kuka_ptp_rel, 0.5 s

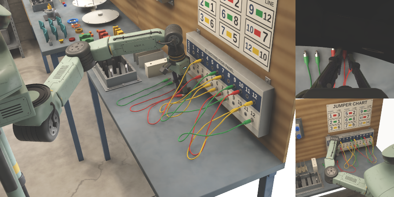R joints -53 96 83 84 -91 -91 -36, 823 113 22, 13 1 -99, 8 -100 0, 18. Torso joints 604. Base. Camera 177 -955 829, 34 75 -56, 88 -46 -9

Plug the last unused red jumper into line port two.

PTP_REL {A1 0.01, A2 -0.29, A3 0.16, A4 0.06, A5 0.32, A6 0.25, A7 0.00}
GRIP(0.0)
